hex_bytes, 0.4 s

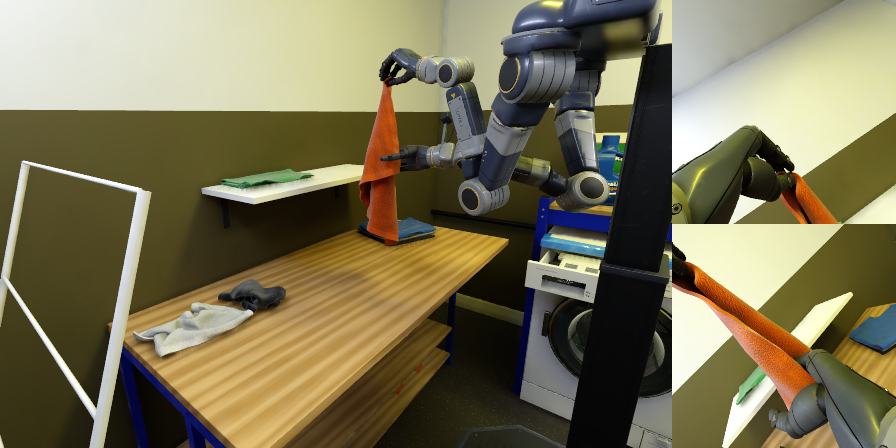R 140 106 1074, -99 14 -2, -2 0 100, 35, tips 15 22 124, 21 72 125, 4 72 125, -12 73 121, -28 75 110. L 162 -116 1109, -51 44 74, 26 90 -36, 0, tips 14 -36 125, 21 -52 126, 4 -50 126, -13 -47 122, -28 -49 109. Base. Camera 1354, -1 28 96, 100 3 0

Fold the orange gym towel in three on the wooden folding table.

7ED8117C58707D47EC9FF8008008008008008008008008008008008008008008008017EE801800800800FFF800800800800800800800800800800800800800800800800800800
